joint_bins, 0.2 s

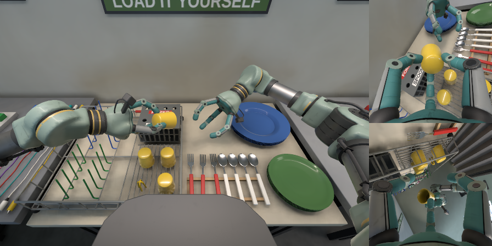R joints 76 33 -77 74 -74 105 29, 472 -67 927, -51 73 -46, -65 2 76, 74, tips 0 -44 146, 40 23 146, -38 23 146. L joints 58 58 -54 140 -135 58 -69, 446 89 980, 50 -73 -46, -77 -62 14, 42, tips 0 33 146, 22 -12 145, -24 -14 145. Torso joints 283. Base. Head 0 46. Camera 106 1 1319, 70 0 -72, 0 -100 0

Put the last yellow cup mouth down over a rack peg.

142 129 107 150 100 137 123 131 128 128 128 128 128 128 128 128 128 161 120 111 127 149 180 114 48 128 128 128 128 128 128 128 128 128 128 128 128 128 128 128
